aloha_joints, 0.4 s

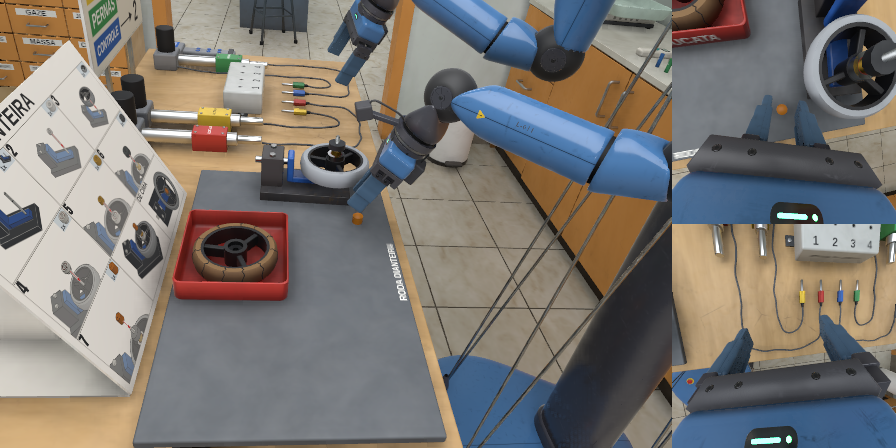R joints 29 1 112 0 -86 142, 474 -430 162, 40 -22 -89, 10 -96 28, 94. L joints -41 3 92 -11 -68 -157, 464 -66 66, 45 -16 -88, -34 -94 0, 34. Torso joints 830. Camera 617 651 532, -13 -80 -59, -99 9 10
[-0.715, 0.053, 1.599, -0.187, -1.192, -2.740, 0.36, 0.500, 0.009, 1.961, 0.001, -1.500, 2.484, 1.00, 0.830]

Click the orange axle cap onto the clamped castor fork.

[-0.717, 0.063, 1.518, -0.198, -1.124, -2.714, 0.36, 0.500, 0.009, 1.960, 0.001, -1.500, 2.484, 1.00, 0.830]
